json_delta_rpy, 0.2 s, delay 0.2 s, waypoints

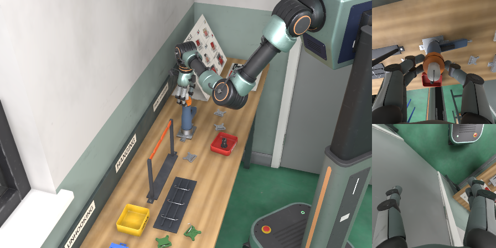R 409 -457 413, 0 0 -100, 0 100 0, 126, tips 0 -75 146, 12 74 147, -12 74 147. L 442 420 183, 0 0 -100, 53 -85 0, 37, tips 0 29 147, 12 -26 147, -12 -26 147. Base. Camera -873 1089 1233, 70 -35 -63, -46 -89 -1

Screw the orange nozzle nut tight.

{"right": {"position": {"x": -0.1, "y": 0.3, "z": 0.1}, "rotation": {"roll": 0.0, "pitch": -0.1, "yaw": 0.0}}, "left": {"position": {"x": -0.9, "y": 0.9, "z": -0.9}, "rotation": {"roll": -0.1, "pitch": 0.1, "yaw": -24.0}, "grip": 0.17, "thumb": {"thumb_x": 0.0, "thumb_y": -21.6, "thumb_z": -8.8}, "index": {"index_x": 0.0, "index_y": 13.4, "index_z": -5.0}, "middle": {"middle_x": 0.0, "middle_y": 13.6, "middle_z": -5.2}}, "base": {"forward": 0.0, "left": -0.4, "turn_left": -0.1}}
